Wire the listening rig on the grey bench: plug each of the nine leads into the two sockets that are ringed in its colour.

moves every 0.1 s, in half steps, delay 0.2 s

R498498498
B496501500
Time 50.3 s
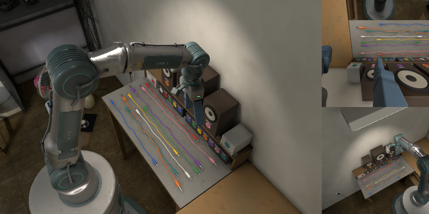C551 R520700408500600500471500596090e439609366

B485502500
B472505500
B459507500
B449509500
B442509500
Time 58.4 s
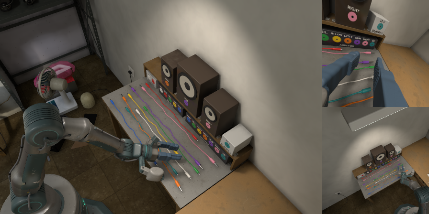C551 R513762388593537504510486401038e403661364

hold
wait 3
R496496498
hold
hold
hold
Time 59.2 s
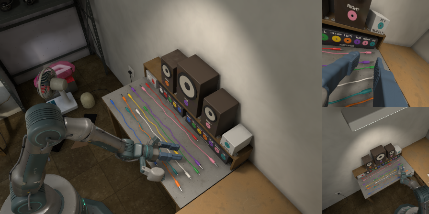C551 R513763388593537504510486401038e403661364

R500500498500504500500
R500502496500512500500
R502504494500524498500
R502508490498536498500
R502512488498546500500
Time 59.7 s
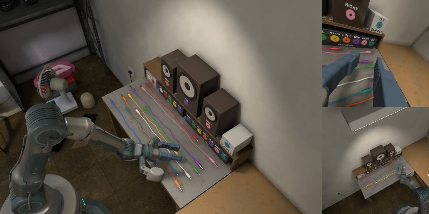C551 R513764387593537500506487401038e403661365

R502514486500554500500
R502516486500558500500
R500518484500560500509
R500520484500562500500
R500524482500560500500
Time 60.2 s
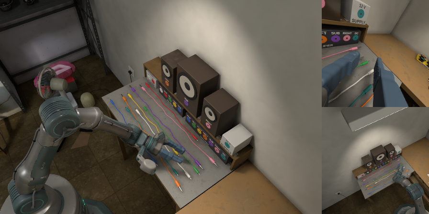C551 R515767384584537461463486408038e410669378

R500528480500556500500
R502528478500550500500
R504526480500532500500
R506524482500514500500
R504512486
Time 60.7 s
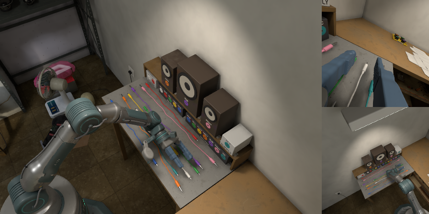C551 R515775380552537423421486440047e423687390

R502502494500500498500
hold
hold
R508504492500500500471
R516512488
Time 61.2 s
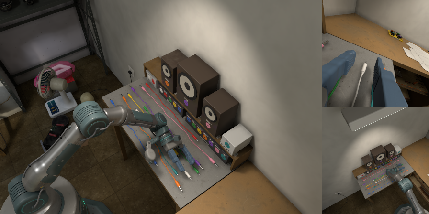C551 R517778378547537420418486445047e426691390

R520524486500498500500
R516530488
R508532492
R502528498
R502520500
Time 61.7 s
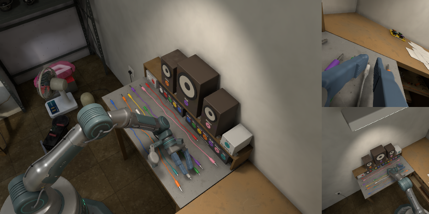C551 R521783376548537420418486445018e430695390

R502512502
R502504500
hold
hold
R500502500502500502483
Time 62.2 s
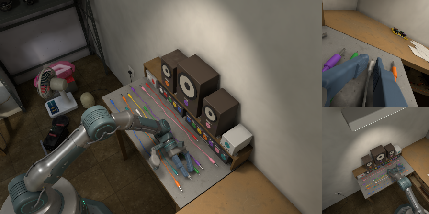C551 R521788376548536420418486445017e432699391

hold
hold
hold
hold
hold
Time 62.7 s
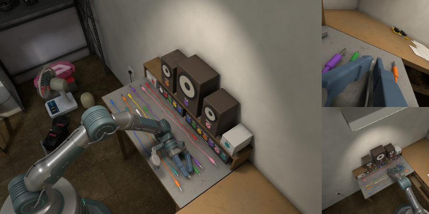C551 R522789376548537420418486445010e432699391

R496484498500500498500
R494464498502500496500
R492428498504498494500
R492402498506498490500
R494380502508494486500
R498372508508488484500
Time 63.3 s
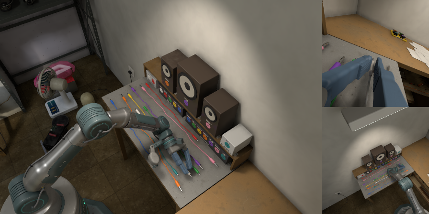C551 R521781376549537421418489444010e429693389

R502366514508482480500
R506366522506478478500
R509368532504474476500
R513372540504470476500
R515374550504468476500
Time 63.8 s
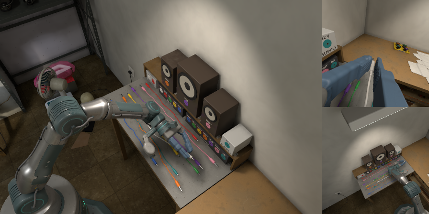C551 R521743380567532433428508431010e413672380

R517376558502466476500
R519382568502466476500
R523390578502468474500
R527398588502470476500
R528406594502472478500
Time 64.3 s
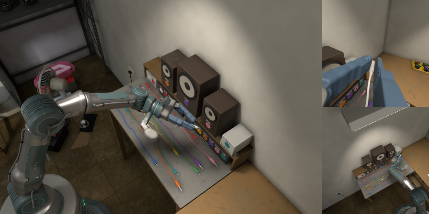C551 R526710396589517458455524414010e398661373

R528416594504476480500
R528430594504480480500
R524444590506484482500
R519454580508488486500
R501464552506492490500
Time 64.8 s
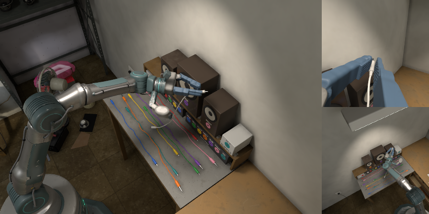C551 R534688422598500478479533408010e399663377

R482474522502494496500
R450484499498492502500
R422494491496492506500
R408498500494490506500
R408500512494488508500
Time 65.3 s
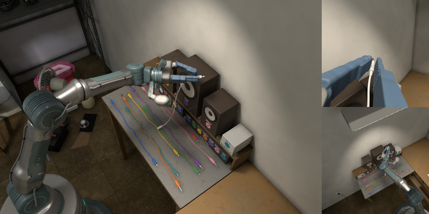C551 R529682432599496486488535407010e397663380

R408502520496488506500
R410500526496486506500
R415500539496484504500
R421500549496482502500
R427506561496480502500
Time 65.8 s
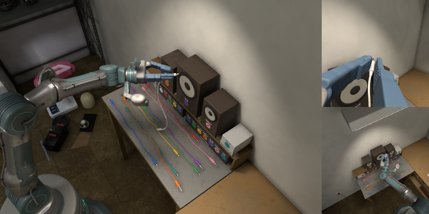C551 R504682437600500498498530405010e380654370

R433514563494480502500
R441540553488480504500
R445568539482480506500
R449594531478478508500
R454612527474478510500
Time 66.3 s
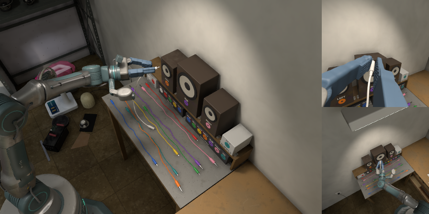C551 R485689453599504516515523404010e373652368

R459622529472478512500
R461624533472478512500
R463622541474478512500
R467618547476478512500
R471618552478480512500
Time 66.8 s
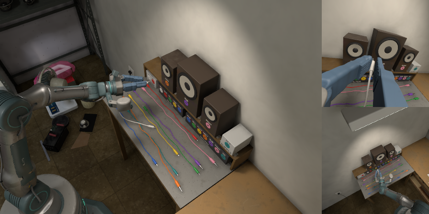C551 R475717461593517532532503405010e374653373

R477616556480480510500
R485612562482482508500
R495608568486486508500
R511604572490490506500
R527596574494494504500
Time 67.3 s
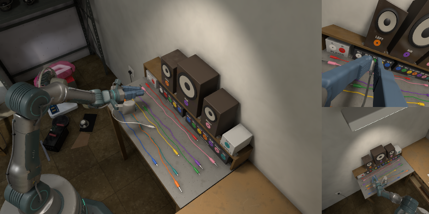C551 R468753479584534543550487414010e382662390

R543578569
R551558559502500500500
R545536541504502498500
R530516525504502498500
R514500510504500498500
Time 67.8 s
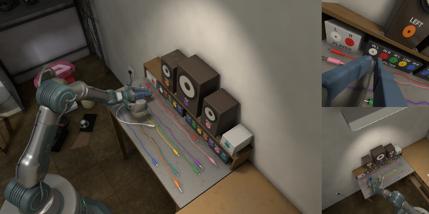C551 R478776497581537544553485416010e393681410

hold
hold
hold
hold
hold
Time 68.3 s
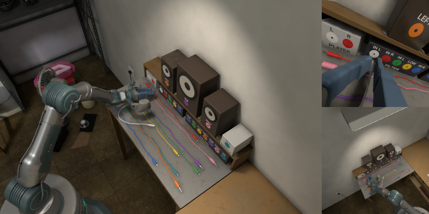C551 R481778500582536545552486416010e395685413

R500496496
hold
hold
hold
R508496502
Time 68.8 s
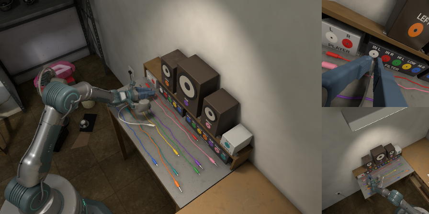C551 R481778500582536545552486416010e396685413

R518496506
R522498510
R518500510
R514502508
R510502506
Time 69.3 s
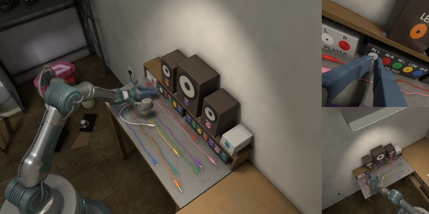C551 R485778502582536545552486416010e397687414

R510502504
R508500504
R506498504
R506494502
hold
